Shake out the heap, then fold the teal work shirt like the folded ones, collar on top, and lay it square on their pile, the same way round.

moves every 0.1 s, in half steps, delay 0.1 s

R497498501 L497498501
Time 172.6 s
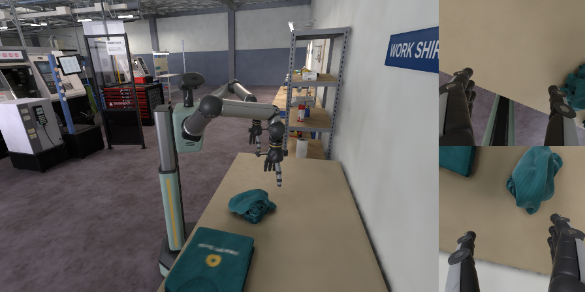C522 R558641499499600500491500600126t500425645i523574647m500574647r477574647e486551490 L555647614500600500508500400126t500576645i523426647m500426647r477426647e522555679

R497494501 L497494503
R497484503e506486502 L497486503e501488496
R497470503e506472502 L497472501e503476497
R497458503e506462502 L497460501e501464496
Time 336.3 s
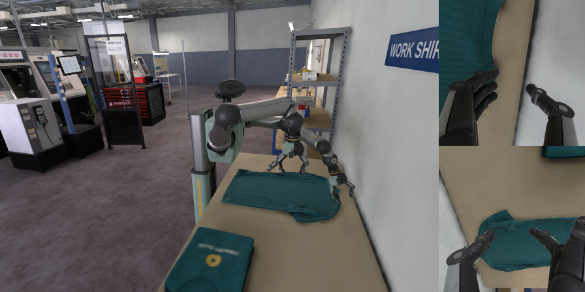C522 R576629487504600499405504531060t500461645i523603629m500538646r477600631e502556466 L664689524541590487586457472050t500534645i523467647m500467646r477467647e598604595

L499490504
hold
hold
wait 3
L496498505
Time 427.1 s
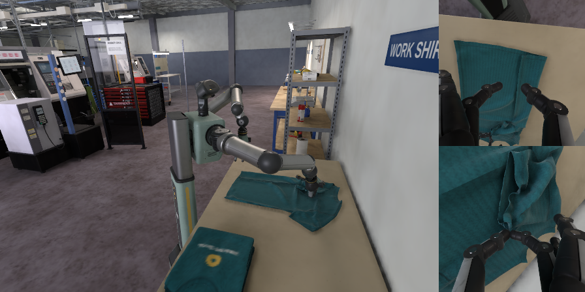C522 R629697541536585539557447563000t500488643i523578645m500503641r477578645e546609472 L530657599500600500530500595031t500525645i523399631m500476647r477397629e525562670

R498498499t500501498i500514492m500501500r500514492
Rt500489502i500519489m500518505r500523485
R497494501t500487502i500515490m500521505
Rt500486502i500511492m500520504r500512490
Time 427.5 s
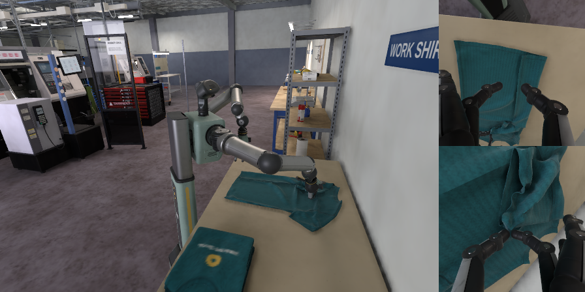C522 R629698541536585539557447563008t500485643i523593637m500511644r477594636e545610472 L530657599500600500530500595031t500525645i523399631m500476647r477397629e525562670

R496496501t500493501i500508494m500509502
R494492498m500502500
R493484496m500499500
R490476493r500500501
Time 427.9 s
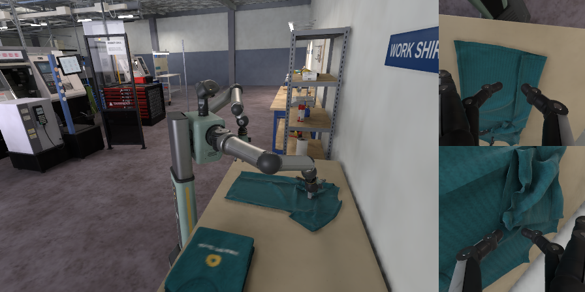C522 R629696540536585539557447563031t500475645i523603629m500524647r477602629e544610471 L531657599500600500530500595031t500525645i523399631m500476647r477397629e525562670

R485472489r500501500
R481464486
R482460484
R487472489
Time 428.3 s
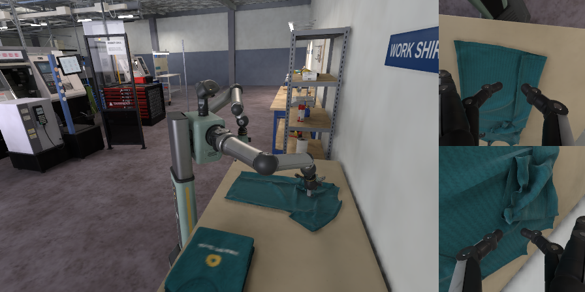C522 R626690538536585539557447562030t500475645i523603629m500523647r477603629e541609469 L530657599500600500530500595031t500525645i523399631m500476647r477397629e525562670

hold
hold
hold
hold
